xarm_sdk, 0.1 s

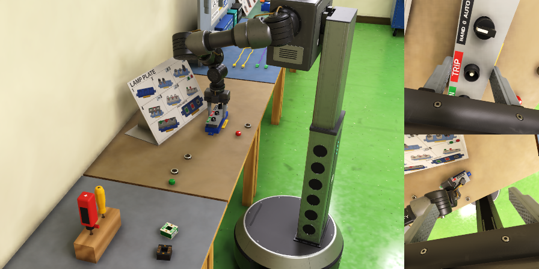R 452 -50 502, 0 0 -100, -14 -99 0, 110. L 374 94 49, 0 0 -100, -99 -12 0, 58. Base. Camera -379 1968 1166, 35 -78 -52, -92 -40 0
right.set_servo_cartesian([452.0, -50.4, 501.8, -179.8, 0.0, -8.3])
right.set_gripper_position(850)
left.set_servo_cartesian([373.5, 93.9, 49.3, -179.9, 0.1, -82.9])
left.set_gripper_position(446)
base.move(0.0, 0.0, 0.0)

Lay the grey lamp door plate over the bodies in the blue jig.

right.set_servo_cartesian([451.7, -50.5, 501.8, -179.8, 0.0, -8.3])
left.set_servo_cartesian([372.8, 93.5, 48.2, -180.1, 0.1, -82.8])
left.set_gripper_position(561)
base.move(0.2, 0.0, 0.0)
